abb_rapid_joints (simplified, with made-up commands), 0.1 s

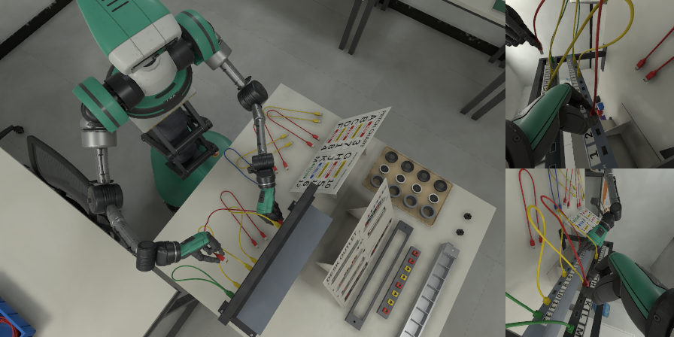R joints 59 39 -16 78 90 -77 -110, 659 -252 298, 79 21 -58, -25 97 1, 2, tips 16 34 125, 16 57 126, 6 45 62, -10 43 56, -22 42 50. L joints 60 11 -45 77 33 -48 -56, 704 -22 194, 80 13 -59, -16 99 0, 0, tips 17 -37 124, 16 -59 126, 7 -45 63, -10 -43 56, -22 -42 51. Torso joints 228. Base. Camera 807 -249 1310, -26 25 -93, 70 71 0
T_ROB_R: MoveAbsJ [59.2,38.6,-15.9,77.8,89.8,-77.1,-110.3], v10, fine, tool0;
T_ROB_R: g_MoveTo 2.0;
T_ROB_R: Set_thumb [15.6,33.7,124.6];
T_ROB_R: Set_index [16.1,56.8,125.7];
T_ROB_R: Set_middle [6.2,44.6,62.5];
T_ROB_R: Set_ring [-9.9,43.1,55.6];
T_ROB_R: Set_little [-21.8,41.9,50.4];
T_ROB_L: MoveAbsJ [60.4,10.8,-44.6,76.8,33.3,-48.0,-56.0], v10, fine, tool0;
T_ROB_L: g_MoveTo 0.0;
T_ROB_L: Set_thumb [16.6,-37.5,124.1];
T_ROB_L: Set_index [15.6,-59.4,125.8];
T_ROB_L: Set_middle [6.5,-44.7,63.1];
T_ROB_L: Set_ring [-10.3,-42.5,55.8];
T_ROB_L: Set_little [-21.9,-41.7,50.7];
Set_torso [227.8];
Set_base [0.0,0.0,0.0];

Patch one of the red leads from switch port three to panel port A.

T_ROB_R: MoveAbsJ [59.5,38.3,-16.2,77.1,89.6,-77.1,-110.5], v30, fine, tool0;
T_ROB_R: g_MoveTo 0.1;
T_ROB_R: Set_thumb [18.5,54.0,117.3];
T_ROB_R: Set_index [19.8,36.8,117.1];
T_ROB_R: Set_middle [6.2,44.2,62.8];
T_ROB_R: Set_ring [-10.2,42.5,55.9];
T_ROB_R: Set_little [-21.0,41.1,51.1];
T_ROB_L: MoveAbsJ [61.5,10.5,-44.4,73.4,34.8,-46.4,-58.1], v150, fine, tool0;
T_ROB_L: g_MoveTo 0.6;
T_ROB_L: Set_thumb [19.9,-71.6,106.8];
T_ROB_L: Set_index [23.4,-24.0,106.4];
T_ROB_L: Set_middle [6.5,-44.8,63.1];
T_ROB_L: Set_ring [-10.7,-42.0,56.3];
T_ROB_L: Set_little [-21.5,-41.7,50.7];
Set_base [0.2,0.1,0.0];
